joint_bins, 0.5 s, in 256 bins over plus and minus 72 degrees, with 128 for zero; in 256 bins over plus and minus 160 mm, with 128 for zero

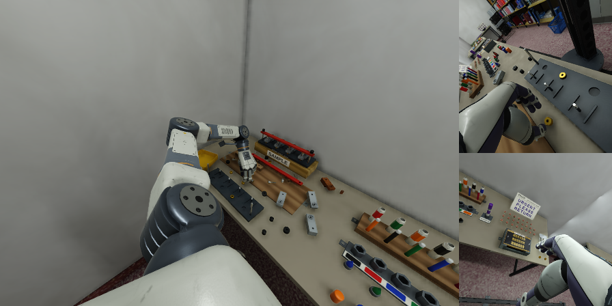R joints -50 83 104 110 96 -106 14, 341 -497 433, 0 0 -100, 100 0 0, 96, tips 15 -12 123, 21 106 124, 4 106 125, -13 107 122, -28 104 102. L joints 56 84 -78 67 130 -86 -120, 377 570 48, 0 -1 -100, 5 100 -1, 28, tips 15 -25 125, 23 -69 125, 7 -68 125, -10 -40 66, -21 -39 59. Torso joints 740. Base. Head 67 36. Camera 85 80 611, 32 74 -59, 92 -40 0

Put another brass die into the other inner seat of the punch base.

128 128 128 128 128 128 128 255 128 128 128 128 128 128 128 128 128 128 128 128 128 128 128 127 127 128 126 129 129 127 76 128 128 128 128 128 128 128 128 128 128 128 128 128 128 128 128 128 128 128 128 128
